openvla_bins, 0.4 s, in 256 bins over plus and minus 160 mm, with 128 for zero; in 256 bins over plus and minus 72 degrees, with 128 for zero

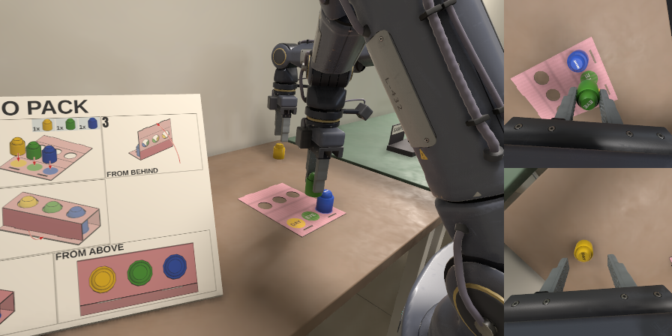R 88 -101 997, -4 93 37, 19 37 -91, 60. L 128 28 676, -5 92 38, 19 38 -90, 33. Base. Camera 356, 4 -93 -38

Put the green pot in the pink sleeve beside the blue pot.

127 127 133 128 128 128 138 128 128 128 128 128 128 66 128 128 128
